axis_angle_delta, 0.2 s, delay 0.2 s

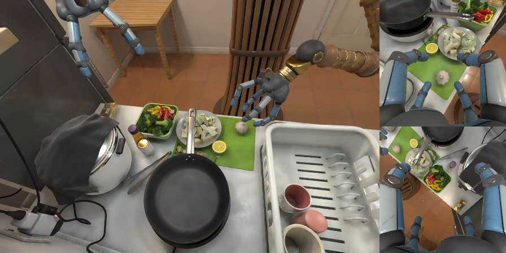R 647 -485 407, 16 15 -98, -3 -99 -15, 195, tips 0 -110 179, 109 0 179, 0 109 179, -109 0 179. L 588 -56 115, 44 -62 -65, -32 -79 53, 101, tips 0 60 179, 61 0 179, 0 -61 179, -61 0 179. Camera 1065 -93 686, -54 -24 -81, -23 96 -13

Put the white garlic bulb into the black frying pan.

right position: 0.0 0.0 0.0; rotation: -0.72 -0.69 0.01 0.1
left position: 1.0 -1.4 -3.7; rotation: 0.04 1.00 0.01 0.6; gripper: 10.2; thumb: 0.0 0.0 0.0; index: 0.0 0.0 0.0; middle: 0.0 0.0 0.0; ring: 0.0 0.0 0.0
